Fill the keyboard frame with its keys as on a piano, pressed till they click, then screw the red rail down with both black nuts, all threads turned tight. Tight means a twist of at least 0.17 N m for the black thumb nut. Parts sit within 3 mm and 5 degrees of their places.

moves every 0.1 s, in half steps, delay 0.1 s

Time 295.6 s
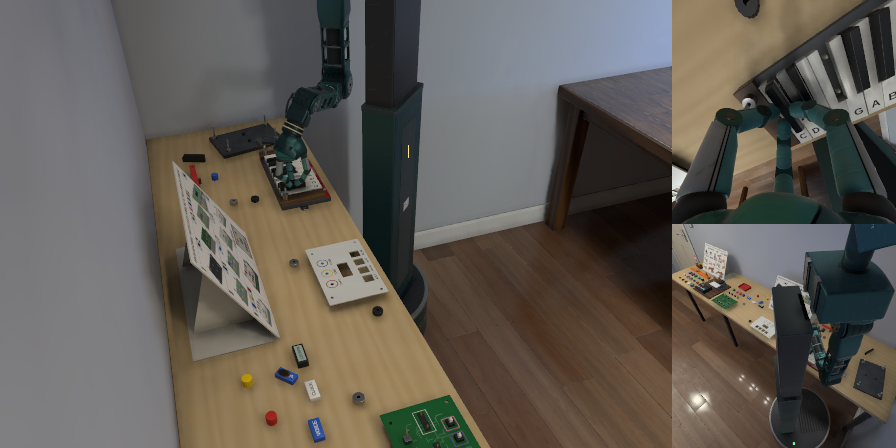C534 R463719621499600503569498572012t500486651i514508652m489506651e497673693

R499506502
R497504503
R498504508
R498504506
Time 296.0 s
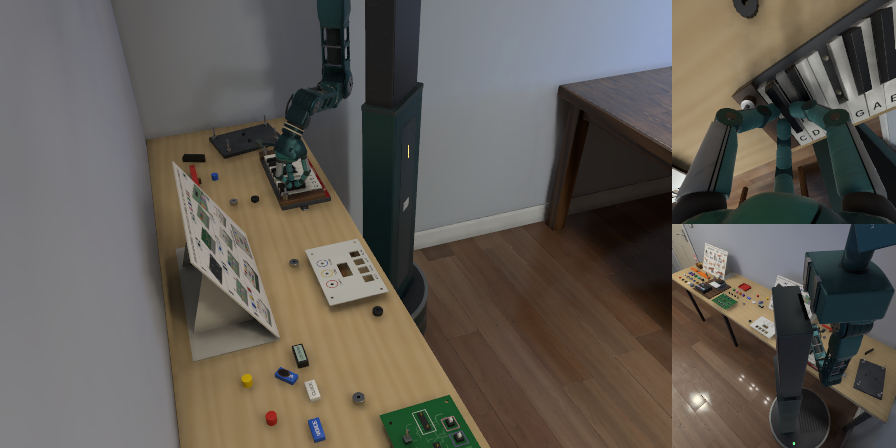C534 R463720622499600503569498572011t500486651i514508652m489506651e497673694

R500504500
R501508498
R501512496
R501512496
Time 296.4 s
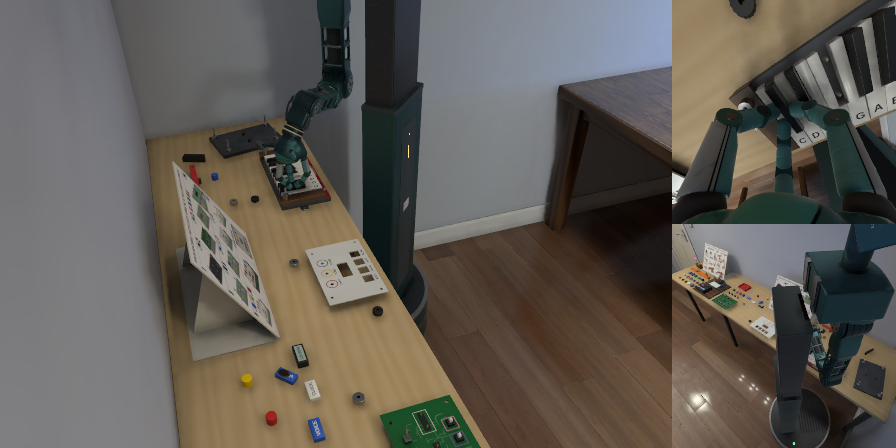C534 R463721622499600503569498572011t500486651i514508652m489506650e498672694

R500512500
R500506500
R500500500
R498498499
